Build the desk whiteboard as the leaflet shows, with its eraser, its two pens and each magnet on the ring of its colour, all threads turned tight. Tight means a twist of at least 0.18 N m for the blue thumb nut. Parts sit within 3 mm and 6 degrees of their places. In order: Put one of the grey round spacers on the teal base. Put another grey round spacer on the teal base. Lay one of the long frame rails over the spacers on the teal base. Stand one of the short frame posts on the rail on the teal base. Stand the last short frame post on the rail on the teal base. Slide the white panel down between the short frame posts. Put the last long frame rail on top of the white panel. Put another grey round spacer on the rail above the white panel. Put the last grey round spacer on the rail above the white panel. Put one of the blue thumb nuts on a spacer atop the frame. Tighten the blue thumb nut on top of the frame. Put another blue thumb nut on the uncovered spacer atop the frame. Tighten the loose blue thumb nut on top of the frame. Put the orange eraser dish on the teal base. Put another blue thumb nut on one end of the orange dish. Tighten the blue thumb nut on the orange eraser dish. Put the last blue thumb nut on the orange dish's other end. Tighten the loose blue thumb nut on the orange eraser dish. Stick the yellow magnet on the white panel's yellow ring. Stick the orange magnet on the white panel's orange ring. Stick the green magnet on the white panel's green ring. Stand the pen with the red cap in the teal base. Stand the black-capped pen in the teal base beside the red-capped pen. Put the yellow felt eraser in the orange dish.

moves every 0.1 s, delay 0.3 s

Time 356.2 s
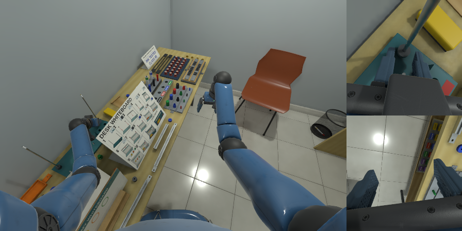C552 R548664389488599504401488499094e554626310 L375694394491575566599500514032e420640286 E500552

L500451504504503500500
L501445505504503501500
L501444505503502501500
L503444504503503500500
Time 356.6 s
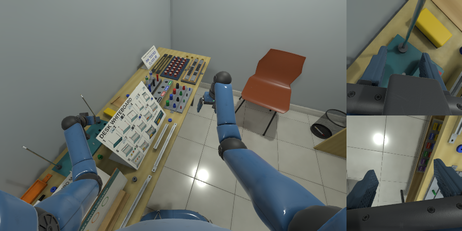C552 R548664389488599504401488499094e554626309 L375681390491573568599500512064e422643283 E500552

L506445503503503500500
L509446501503503500500
L512446498502503500500
L515446496502504500500
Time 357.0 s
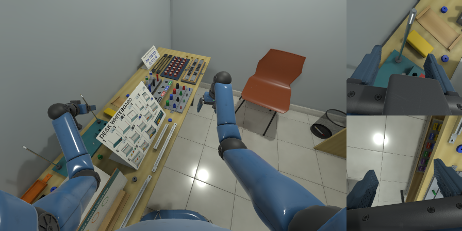C552 R548663389488599504401488499094e554626310 L376659393493570571600501509075e419640286 E500552

L519448494501504500500
L526452493500505499500
L532457492499505499500
L538468493497506498500
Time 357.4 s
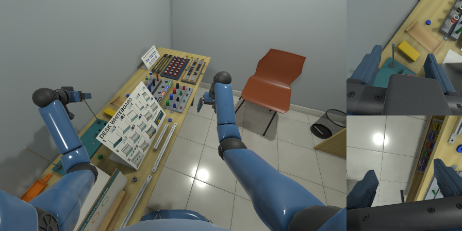C552 R548664389488599504401488499094e554626310 L381632392497567574600501503075e417637290 E500552

L543479495495507497500
L549492497493508497500
L554502500492509497500
L554512502491509497500
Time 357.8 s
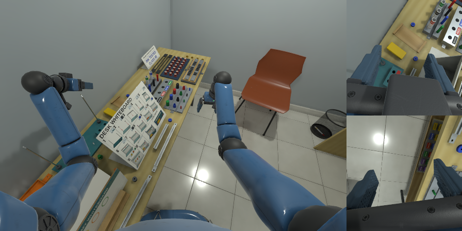C552 R548664389488599504401488499094e554626310 L394614388504568573600499496075e418632297 E500552

L553519503491509497500
L552523503491509498500
L551525503491509499500
L549528502491508499500
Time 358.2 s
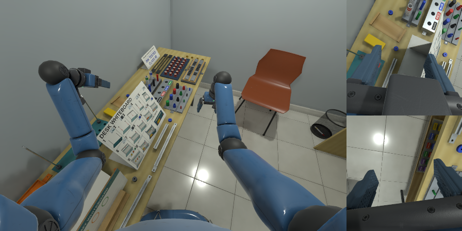C552 R548663389488599504401488499094e554626310 L414613388514575565599495485075e425631302 E500552

L548529500491507500500
L547530499491507500500
L546532498491507501500
L544533496491507502500
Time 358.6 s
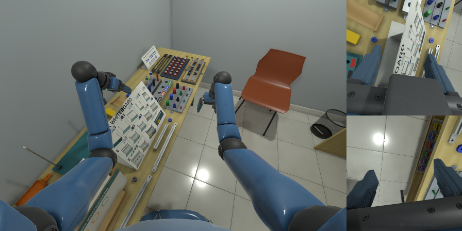C552 R548664389488599504401488499094e554626310 L440625389524583550595489472075e435632303 E500552

L543534494492506502500
L542535493492504503500
L540536491492504504500
L538537489492503505500
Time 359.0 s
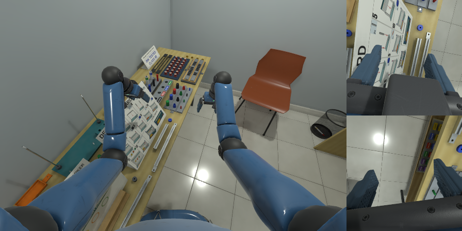C552 R548664389488599504401488499094e554626309 L460640388527590535592486464075e445633303 E500552

L536539488492502506500
L532539487493501507500
L528538487494500507500
L523534487495500508500
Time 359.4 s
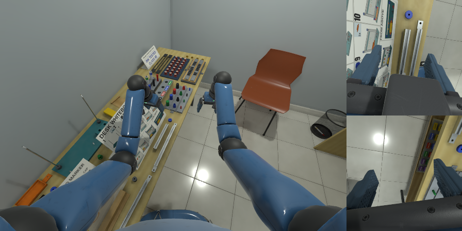C552 R548664389488599504401488499094e554626310 L476654385524594523591487460075e454635300 E500552

L517529489496499508500
L512523491497498506500
L508518493498498505500
L504509496
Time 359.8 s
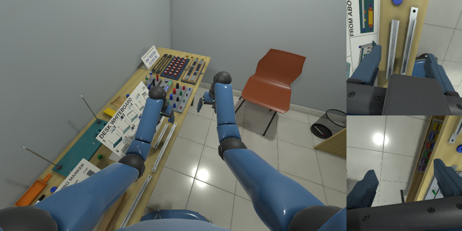C552 R548664389488599504401488499094e554626310 L491673379512599512592494461075e461635298 E500552

L501502498500500501500
hold
hold
L497508492502500499465
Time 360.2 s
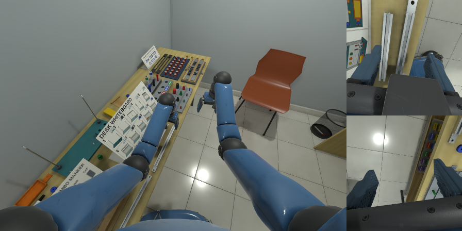C552 R548664389488599504401488499094e554626309 L495681376504600509593500463075e464635297 E500552

L494517482504500498500
L491524474506500498500
L490526471507500497500
L491526472506500497500
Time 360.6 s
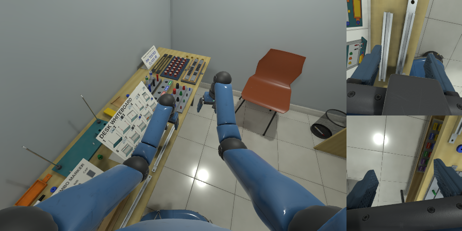C552 R548664389488599504401488499094e554626309 L494682374504599510593500463075e464637294 E500552

L492524477505500498500
L495524484504501499500
L497523491
L498520496
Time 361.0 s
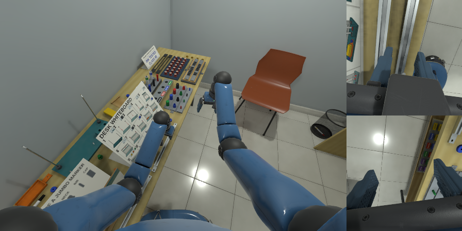C552 R548663389488599504401488499094e554626310 L490694363508598519593500463040e457647277 E500552

L499514498
L500507499
hold
L500500500
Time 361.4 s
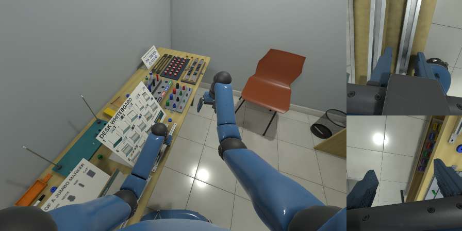C552 R548663389488599504401488499094e554626310 L488703358509597522592500462040e455650270 E500552

hold
L500500500500500500470
hold
hold
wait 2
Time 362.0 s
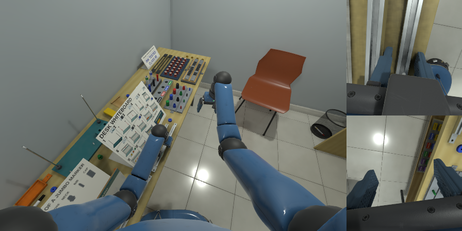C552 R548664389488599504401488499094e554626310 L488706358509597522592500462040e454650270 E500552

hold
hold
hold
L500486500
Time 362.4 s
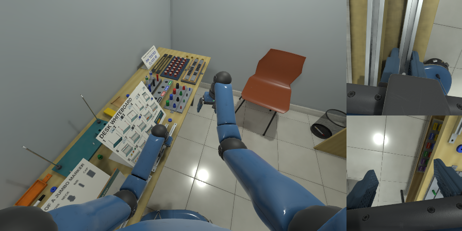C552 R548664389488599504401488499094e554626310 L488706358509597522593500462020e455650270 E500552

L499473500
L497466500
L492465498500500502500
L483467498500501504500
L476471498500501505500
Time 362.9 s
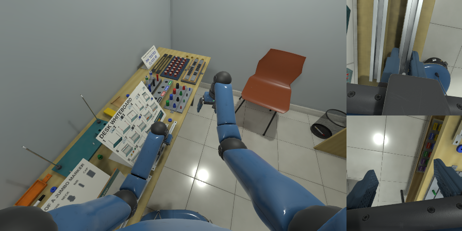C552 R548664389488599504401488499094e554626309 L488700358509597522592500462020e455650270 E500552

L474476498499501505500
L475480497499501505500
L480484496500500504500
L486487496500500503500
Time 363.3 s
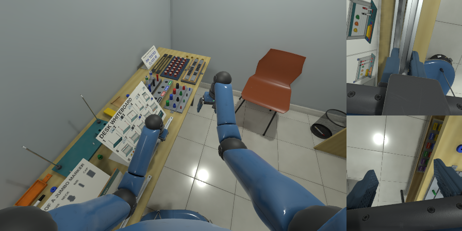C552 R548664389488599504401488499094e554626310 L481686357505597522592505461020e454650271 E500552

L493492497
L498497499
hold
hold
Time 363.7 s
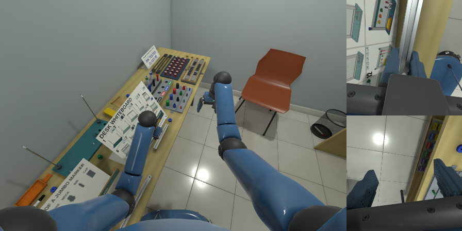C552 R548664389488599504401488499094e554626310 L472678355499598522591510460020e452650271 E500552

hold
R500496500e500497500 L500496500e500497501
R500491499e500491500 L500490500e500491501
R500485499e500485500 L500484499e500484501
R500479499e500480500 L500479499e500480501
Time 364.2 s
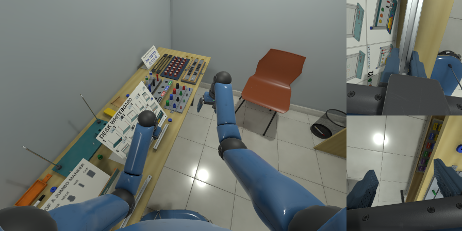C552 R548664389488599504401488499094e554627309 L472678355499598521591510460020e452650271 E500552

R500474500e500478501 L500474499e501478502
R500474500e500478501 L500473500e501478502
R500478500e500479500 L500477500e501479501
R500479500e500480500 L500479499e500479500
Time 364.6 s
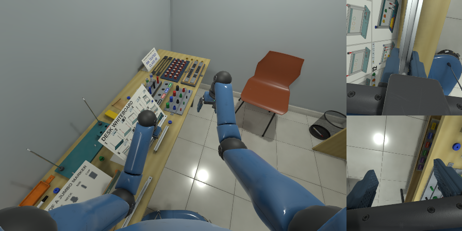C552 R548663389488599504401488499094e554628309 L472678355499598521591510460020e452651271 E500552

R500479499e500480500 L500480499e500480500
R500479499e500480500 L500479499e500480501
R500480499e500480500 L500479499e500480501
R500479500e500480500 L500478500e500479501
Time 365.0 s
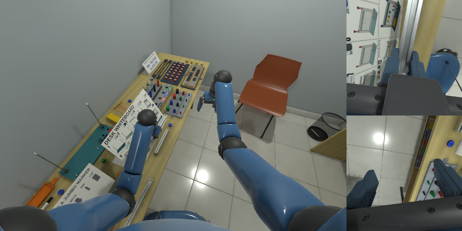C552 R548662389488599504401488499094e554627310 L472677355499598521591510460020e453651271 E500552

R500480500e500480500 L500479500e500479501
R500481500e500480500 L500480500e500480500
R500480499e500480500 L500480499e500480500
R500480499e500480500 L500480499e500480500
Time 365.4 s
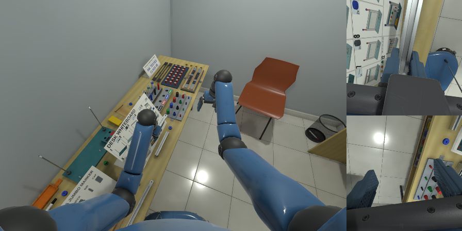C552 R548662389488599504401488499094e554627310 L472676355499598521591510460020e453651272 E500552

R500480499e500480500 L500480499e500480501
R500481500e500480500 L500480500e500480501
R500484500e500481499 L500483500e500480499
R500489500e500486499 L500489500e500484499
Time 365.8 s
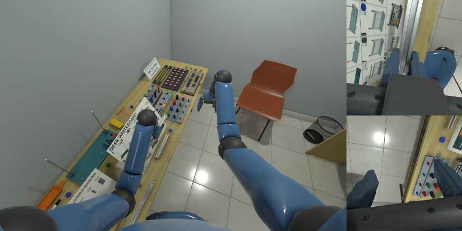C552 R548662389488599504401488499094e554627310 L472677355499598521591510460020e453651271 E500552

hold
hold
hold
hold
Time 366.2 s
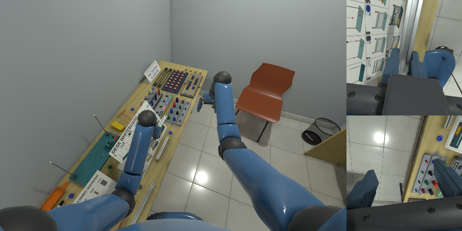C552 R548664389488599504401488499094e554627310 L472678355499598521591510460020e452650271 E500552

hold
R500499499 L487498504499500499500
L472498509497500499500
L460496513497500498500
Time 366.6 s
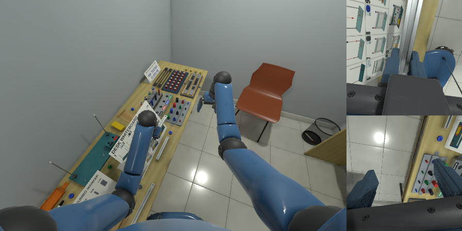C552 R548664389488599504401488499094e554626309 L472678355499598521591510460020e452650271 E500552

L453494515498500497500
L451491516499500497500
L450489515501500497500
L449487513502501497500
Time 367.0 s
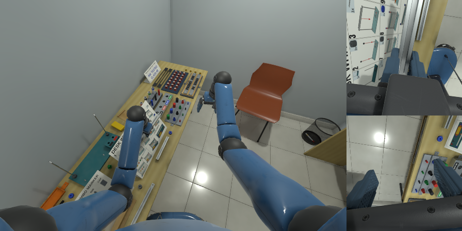C552 R548663389488599504401488499094e554626310 L459677360502598518591506459020e449649275 E500552

L449487509503501498500
L449489505503501498500
L448491502503501498500
L447493497503501499500
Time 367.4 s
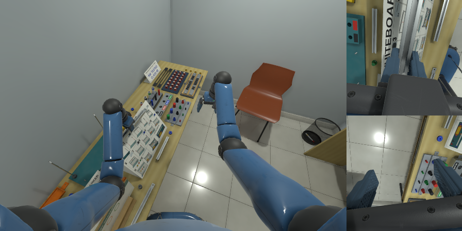C552 R548664389488599504401488499094e554626309 L436673366507598519591502458020e442646281 E500552

L447495493502501500500
L447496489
L448496486501500501500
L451497485
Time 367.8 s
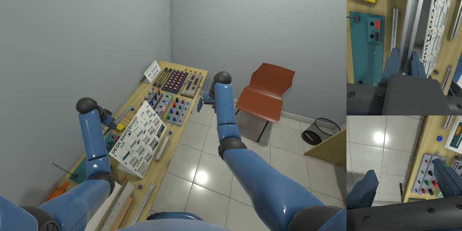C552 R548663389488599504401488499094e554626309 L413670367510597523590501457020e433644283 E500552

L454498484500500501500
L461499485499502501500
L467500487498503500500
L474501490498503500500
